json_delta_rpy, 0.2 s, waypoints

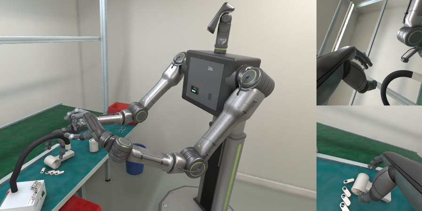R 868 -276 85, 33 7 -94, 53 -84 12, 92, tips 18 1 148, 28 110 149, 7 111 149, -12 48 79, -25 46 71. L 795 -17 347, 87 -47 -18, 17 62 -77, 48, tips 18 -23 148, 28 -89 149, 7 -89 149, -12 -48 79, -26 -47 71. Camera 829 779 731, -45 -82 -35, -88 46 7

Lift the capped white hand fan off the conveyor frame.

{"right": {"position": {"x": 8.7, "y": 6.0, "z": -34.7}, "rotation": {"roll": 0.0, "pitch": -0.1, "yaw": -0.2}, "index": {"index_x": 0.0, "index_y": 0.1, "index_z": 0.0}, "middle": {"middle_x": 0.0, "middle_y": 0.2, "middle_z": 0.0}, "ring": {"ring_x": -0.4, "ring_y": 0.1, "ring_z": 0.0}, "little": {"little_x": 0.0, "little_y": 0.0, "little_z": -0.6}}, "left": {"position": {"x": 0.3, "y": 0.1, "z": -0.4}, "rotation": {"roll": 0.1, "pitch": 0.1, "yaw": 0.0}, "thumb": {"thumb_x": -0.3, "thumb_y": 0.5, "thumb_z": 0.4}, "index": {"index_x": 0.0, "index_y": 0.4, "index_z": 0.2}, "middle": {"middle_x": 0.0, "middle_y": 0.4, "middle_z": 0.2}, "ring": {"ring_x": -0.1, "ring_y": 0.1, "ring_z": 0.3}, "little": {"little_x": 0.5, "little_y": -0.2, "little_z": -0.2}}}
